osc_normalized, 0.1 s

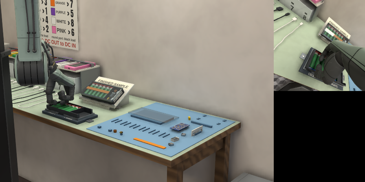R -27 396 31, -6 -12 -99, 51 85 -14, 5, tips 22 39 128, 23 75 132, 8 52 89, -13 48 80. Camera 739 -1201 596, -25 93 -28, 96 26 0

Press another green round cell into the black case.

[-0.051, 0.026, 0.012, 0.000, 0.000, 0.000, 0.87, 0.000, 0.000, 0.000, 0.000, 0.000, 0.000, 0.000, 0.000, 0.000, 0.000, 0.000, 0.000]
